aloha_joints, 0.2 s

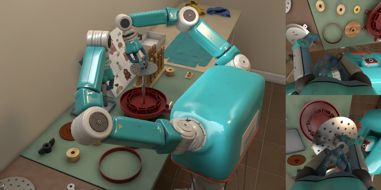R joints 131 29 -105 60 149 -105 -94, 440 -54 1049, -37 -6 -93, -77 57 27, 0, tips 0 26 79, 28 0 128, 0 25 125, 15 0 92. L joints 113 81 -61 106 -53 115 17, 356 297 1121, 0 0 -100, 72 -70 0, 14, tips 0 -26 78, 53 0 123, 0 -53 123, 15 0 89. Torso joints 315. Base. Camera -257 950 1760, 45 -67 -59, -83 -56 0
[1.981, 1.417, -1.066, 1.856, -0.932, 2.010, 0.300, 0.11, 0.000, -0.026, 0.078, 0.053, 0.000, 0.123, 0.000, -0.053, 0.123, 0.015, 0.000, 0.089, 2.278, 0.499, -1.841, 1.053, 2.608, -1.827, -1.644, 0.00, 0.000, 0.026, 0.079, 0.028, 0.000, 0.128, 0.000, 0.025, 0.125, 0.015, 0.000, 0.092, 0.315, 0.000, 0.000, 0.000]

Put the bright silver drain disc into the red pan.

[1.980, 1.417, -1.066, 1.857, -0.932, 2.009, 0.301, 0.12, 0.000, -0.024, 0.085, 0.053, 0.000, 0.123, 0.000, -0.053, 0.123, 0.017, 0.000, 0.080, 2.263, 0.497, -1.836, 1.065, 2.604, -1.811, -1.639, 0.00, 0.000, 0.024, 0.086, 0.009, 0.000, 0.121, 0.000, 0.008, 0.119, 0.018, 0.000, 0.081, 0.315, 0.000, 0.000, 0.000]
